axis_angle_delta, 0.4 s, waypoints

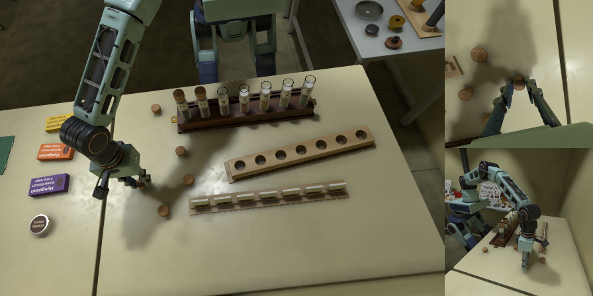R 603 -350 36, 0 1 -100, 0 -100 -1, 31. Base. Camera 868 -79 728, -44 -3 -90, 10 99 -8

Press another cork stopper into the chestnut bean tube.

position: 0.0 0.0 0.7; rotation: -0.01 0.06 1.00 0.2; gripper: 0.0
base: 0.0 0.0 0.0
